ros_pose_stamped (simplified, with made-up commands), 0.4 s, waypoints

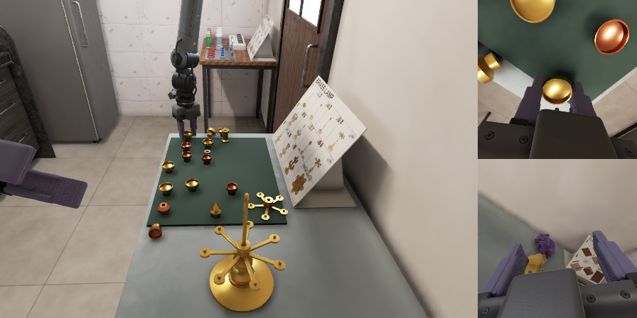R 398 -170 430, 89 42 -17, 38 -48 79, 94. L -39 518 37, 0 -1 -100, -43 -90 0, 39. Base. Camera 651 -263 597, -42 72 -55, 85 52 3
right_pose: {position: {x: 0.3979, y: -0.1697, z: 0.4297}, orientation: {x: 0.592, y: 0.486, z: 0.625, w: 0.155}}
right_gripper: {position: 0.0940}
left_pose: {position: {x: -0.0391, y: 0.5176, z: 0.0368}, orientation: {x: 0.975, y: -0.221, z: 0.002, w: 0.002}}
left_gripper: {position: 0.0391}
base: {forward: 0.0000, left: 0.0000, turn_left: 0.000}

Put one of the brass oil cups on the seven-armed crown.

right_pose: {position: {x: 0.3979, y: -0.1697, z: 0.4298}, orientation: {x: 0.591, y: 0.485, z: 0.626, w: 0.155}}
left_pose: {position: {x: -0.0029, y: 0.4878, z: 0.0756}, orientation: {x: 0.975, y: -0.221, z: 0.001, w: 0.002}}
left_gripper: {position: 0.0294}
base: {forward: 0.0000, left: 0.0002, turn_left: 0.000}
